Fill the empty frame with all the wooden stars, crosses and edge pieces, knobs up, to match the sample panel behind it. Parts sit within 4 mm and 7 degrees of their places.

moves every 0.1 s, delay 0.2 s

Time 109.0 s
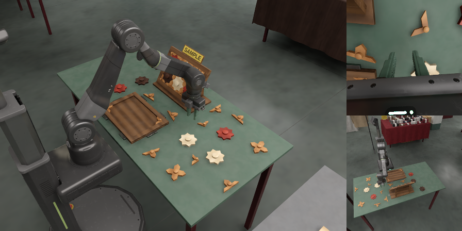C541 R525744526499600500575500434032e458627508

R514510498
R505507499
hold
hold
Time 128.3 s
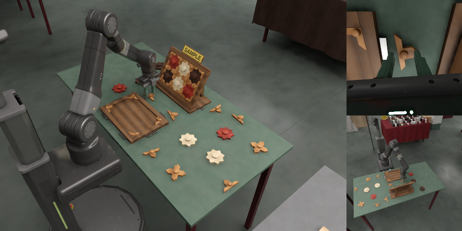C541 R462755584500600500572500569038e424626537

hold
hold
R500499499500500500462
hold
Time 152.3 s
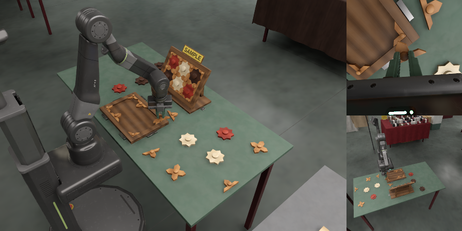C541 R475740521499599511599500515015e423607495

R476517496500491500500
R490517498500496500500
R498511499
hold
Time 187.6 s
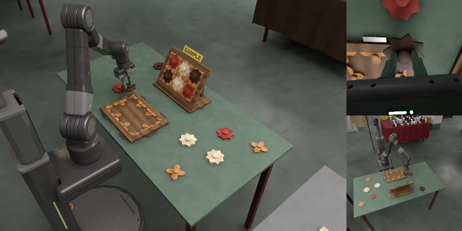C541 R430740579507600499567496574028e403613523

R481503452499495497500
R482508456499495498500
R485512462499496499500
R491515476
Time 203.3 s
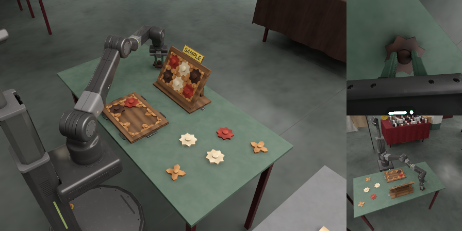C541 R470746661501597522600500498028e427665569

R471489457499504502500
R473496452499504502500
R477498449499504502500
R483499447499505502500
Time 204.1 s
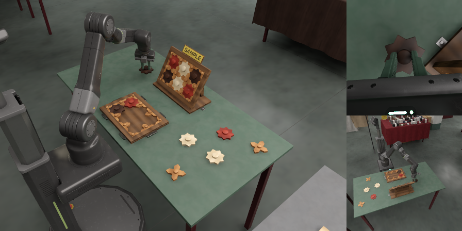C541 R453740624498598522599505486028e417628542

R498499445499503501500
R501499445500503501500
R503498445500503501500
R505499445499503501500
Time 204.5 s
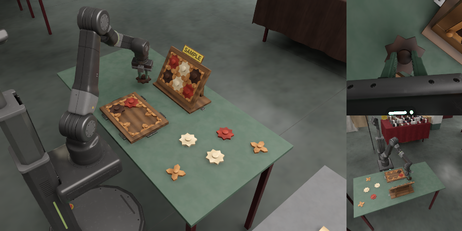C541 R452740600498597522598507480028e417618529

R506499446499503501500
R507499446500503502500
R508499446
R510500446499502501500
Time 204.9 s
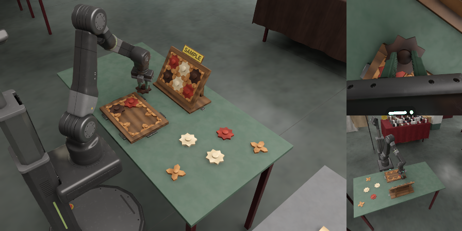C541 R456740574496597523596509475028e417612516

R511500446499503501500
R511502447500503501500
R512504448500502501500
R512507452499502500500
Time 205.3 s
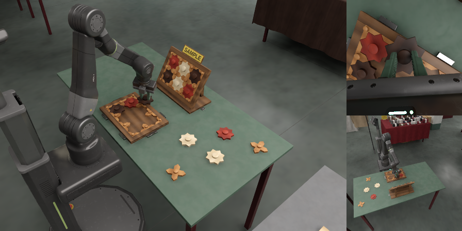C541 R460740553495597523595511472028e419608504

R511511458499502500500
R507514473
R504515487
R501510496
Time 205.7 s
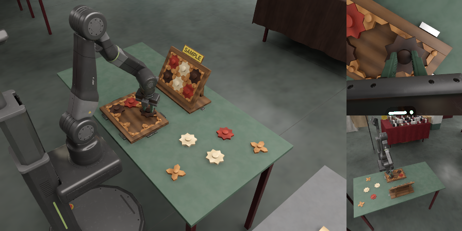C541 R465744534495597523595512470028e424608500

hold
R499500500
hold
hold
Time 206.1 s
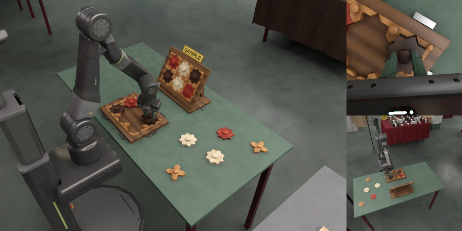C541 R466748532495597522595511470028e426609501

hold
hold
R500500501
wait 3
R500502499
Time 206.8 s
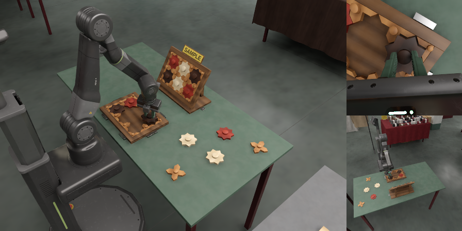C541 R466748532495597522595511470028e426609502

R500504499
R499505500
R500504500
R501503499
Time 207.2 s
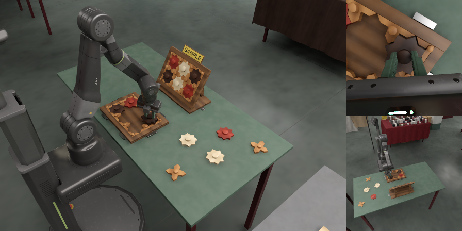C541 R466749532495597522595511470028e428610503

R503501499
R502501499500501498500
R500501500499501496500
R499501500499500494500
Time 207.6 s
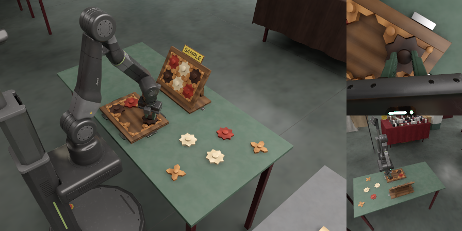C541 R467751532497597522595510469028e429611503

R499502500499499494500
R499503499500500495500
R499504500500500496500
R499504500500500497500
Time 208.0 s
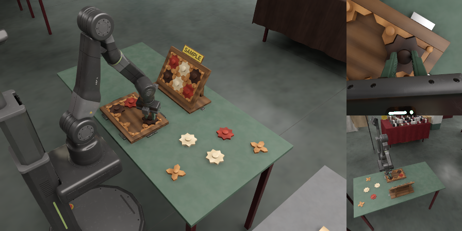C541 R466752532504598521595502469028e427610504

R499504500500500499512
hold
hold
hold
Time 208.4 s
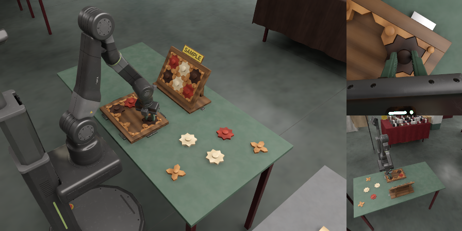C541 R466753532507597521595500469039e427611506

hold
hold
R502487498
R506476494499500500510
R518475484498501500500
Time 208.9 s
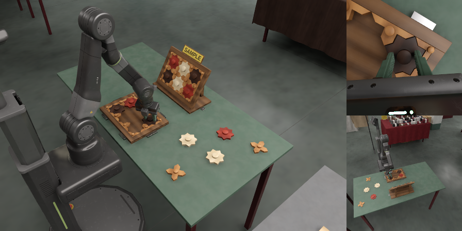C541 R467750532507598521595500469040e426610504

R533481474497501501500
R541489468497501501500
R543496466496501501500
R543499466496501501500
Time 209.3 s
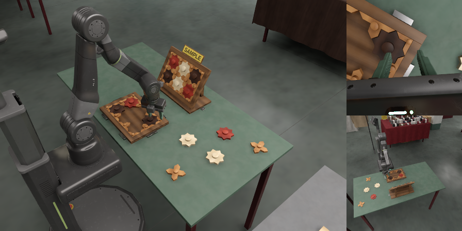C541 R481742521506598517595500468050e426608496

R544500466496501501500
R544501466496501501500
R543501466496501501500
R543500466496501501500
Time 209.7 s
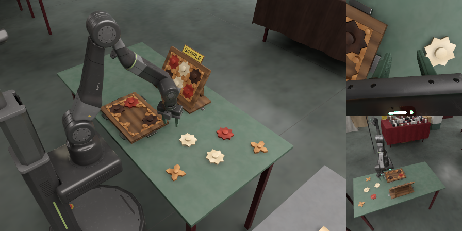C541 R501742506504599512594501467050e439612493

R544500466496501500500
R544500466496501500500
R543500466496500501500
R542501466496501501500
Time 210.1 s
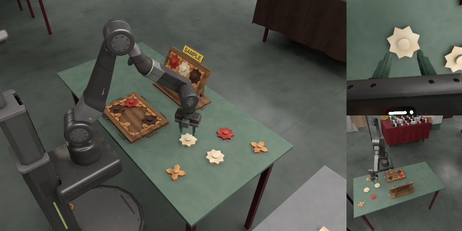C541 R518743493503600507594500465050e452618489

R542502467497501501500
R540504469497501501500
R535507472497501500500
R523511481497500500500
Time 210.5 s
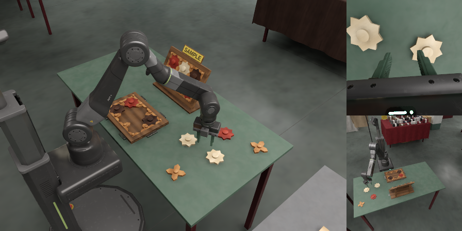C541 R539744477500600502593501464050e465627484

R511512490
R504507497
hold
hold
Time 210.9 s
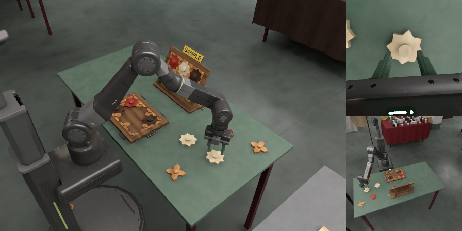C541 R545748473500600500593500464050e472633483

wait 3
R498499501
hold
hold
R498499500
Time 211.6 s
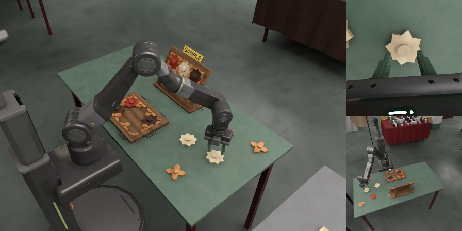C541 R544748474500600500593500464050e472633483

hold
R499500500
R499506500
R499512499
R499513499
R499511500
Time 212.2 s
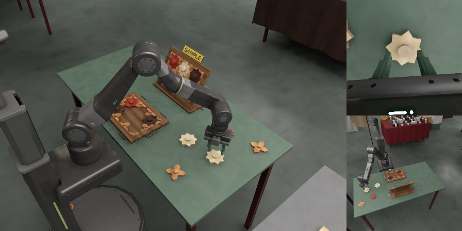C541 R544751473500600500593500464050e473634483

R499507501
R499504501
R499502500
hold
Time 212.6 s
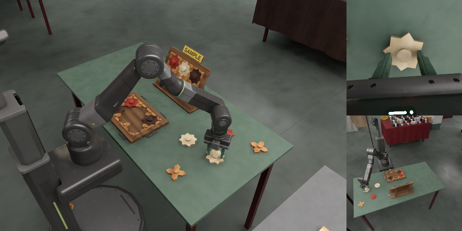C541 R544755473500600500593500464050e475636483

hold
R499498500500500500460
R499498500500500500460
R499499500500501500460
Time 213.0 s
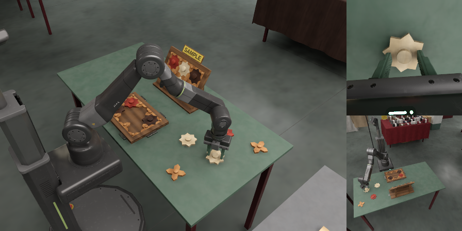C541 R544755473500600500593500464050e475636483

hold
hold
R499499500500499499467
hold
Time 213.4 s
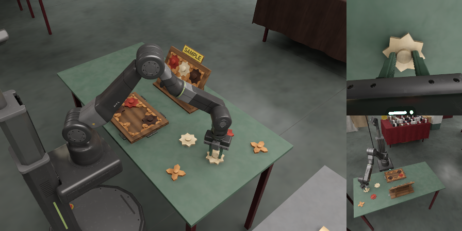C541 R545755473500600500593500464028e475636483

R498499500500500500500
hold
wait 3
R499486501
R496473502
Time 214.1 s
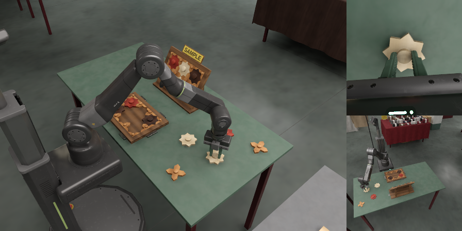C541 R544755473500600500593500464027e475636483

R484467509500501499500
R471469516500502499500
R461477523499503499500
R455488526499503500500
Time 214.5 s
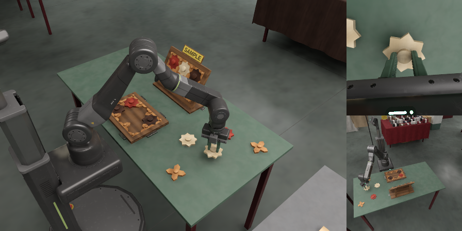C541 R538743477501600500593499463027e465627484

R453495527499503500500
R452498527499503499500
R451499527500503499500
R452499527500503500500
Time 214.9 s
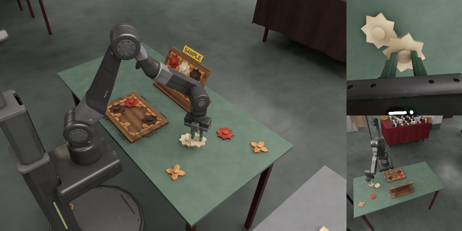C541 R518740488502600498591497458027e450617489

R452499527499503500500
R452499528499503499500
R452499527500503499500
R452499527500504500500
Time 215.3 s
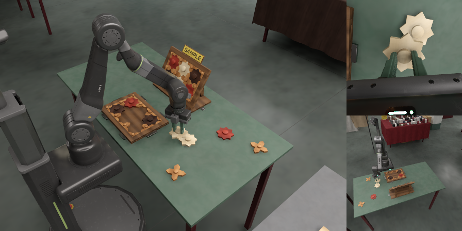C541 R494740502504600496588495454027e436611493

R453499527499504500500
R453499527499503500500
R453500527500503499500
R452500527500503499500
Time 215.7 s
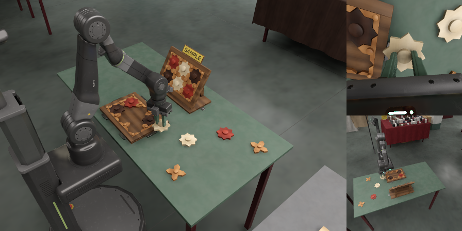C541 R474740513505600495586493449027e423607495

R452499527500503500500
R453499528500503500500
R453501528500503500500
R454503527499503500500
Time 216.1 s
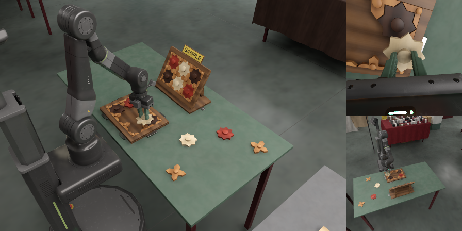C541 R453740525507600493583491445027e411605496

R457507526500503500500
R462512522500503501500
R476516514
R490517507
